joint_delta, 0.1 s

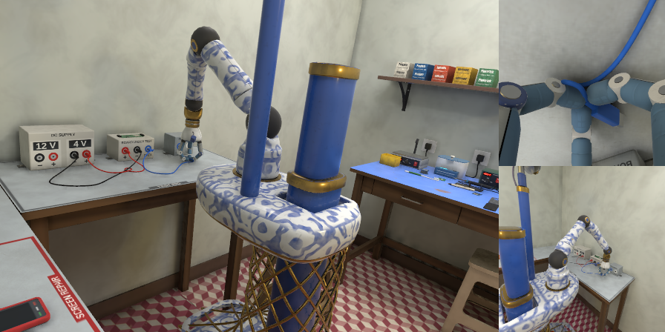R joints -19 44 -34 107 -144 -42 115, 506 -54 5, -1 1 -100, 87 49 -1, 3, tips 0 -5 132, 11 7 132, -9 5 131. Torso joints 519. Base. Camera -668 797 417, 67 -69 -27, -69 -71 12

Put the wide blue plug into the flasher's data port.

R495492493500494491504497t500504498i495497497m504498498 B500500500
